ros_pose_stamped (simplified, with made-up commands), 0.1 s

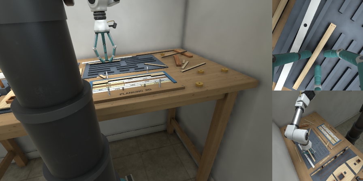R 539 -151 850, 0 1 -100, -100 10 0, 29, tips 0 -21 199, 18 10 200, -17 10 199. Base. Camera -240 -78 1070, 84 -25 -49, -32 -95 -6
pose: {position: {x: 0.5394, y: -0.1511, z: 0.8495}, orientation: {x: -0.671, y: 0.741, z: 0.003, w: 0.002}}
gripper: {position: 0.0285}
thumb: {thumb_x: 0.0000, thumb_y: -0.0211, thumb_z: 0.1994}
index: {index_x: 0.0178, index_y: 0.0105, index_z: 0.1997}
middle: {middle_x: -0.0175, middle_y: 0.0103, middle_z: 0.1994}
base: {forward: 0.0000, left: 0.0000, turn_left: 0.000}

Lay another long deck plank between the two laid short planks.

pose: {position: {x: 0.5398, y: -0.1509, z: 0.8460}, orientation: {x: -0.671, y: 0.741, z: 0.002, w: 0.003}}
gripper: {position: 0.0290}
thumb: {thumb_x: 0.0000, thumb_y: -0.0210, thumb_z: 0.1994}
index: {index_x: 0.0176, index_y: 0.0103, index_z: 0.1998}
middle: {middle_x: -0.0178, middle_y: 0.0104, middle_z: 0.1995}
